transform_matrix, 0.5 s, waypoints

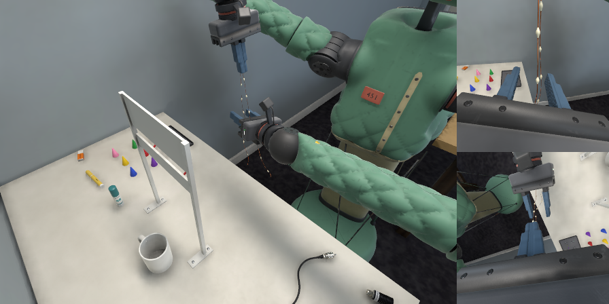R 539 -305 474, -9 18 -98, 94 -32 -14, 0. L 530 -310 323, -33 -93 -14, -92 35 -17, 45. Camera 1029 76 751, -55 -49 -68, -65 76 -1
right matrix: 0.335 0.938 -0.087 0.539 0.932 -0.316 0.178 -0.305 0.139 -0.141 -0.980 0.474; gripper: 0.000
left matrix: -0.209 -0.920 -0.331 0.530 -0.075 0.353 -0.933 -0.310 0.975 -0.170 -0.142 0.323; gripper: 0.045

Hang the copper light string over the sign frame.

right matrix: 0.336 0.938 -0.086 0.539 0.932 -0.317 0.177 -0.304 0.139 -0.140 -0.980 0.475
left matrix: -0.209 -0.920 -0.331 0.547 -0.074 0.353 -0.933 -0.183 0.975 -0.170 -0.142 0.338
